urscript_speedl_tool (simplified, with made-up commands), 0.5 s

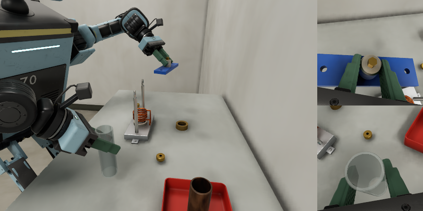R -115 265 355, 59 68 43, 59 0 -81, 39. L 36 146 744, 65 65 -40, -53 1 -85, 29. Base. Camera 1251, 0 42 91, 100 -1 0

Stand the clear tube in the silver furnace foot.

right: speedl(in_tool([0.000, 0.000, 0.000, 0.00, 0.00, 0.00]), a=5)
right: rq_move(253)
left: speedl(in_tool([0.000, 0.000, 0.000, 0.00, 0.00, 0.00]), a=5)
left: rq_move(254)
set_base([-0.003, 0.000, 0.194])
